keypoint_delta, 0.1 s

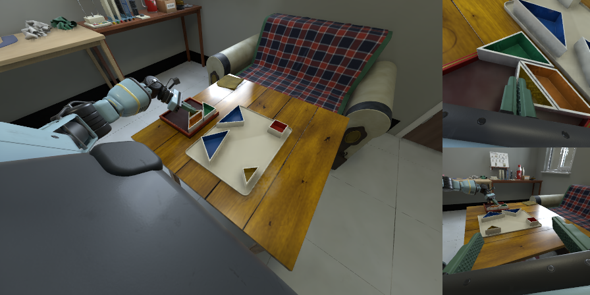R 414 248 -18, -48 7 87, 83 -27 48, 110. L -144 477 612, 77 63 7, 11 -3 -99, 2. Base. Head 40 52. Camera 1145, 0 79 62, 100 0 0

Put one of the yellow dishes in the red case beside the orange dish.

R500500500 L500500500501501489499502511 B500500500
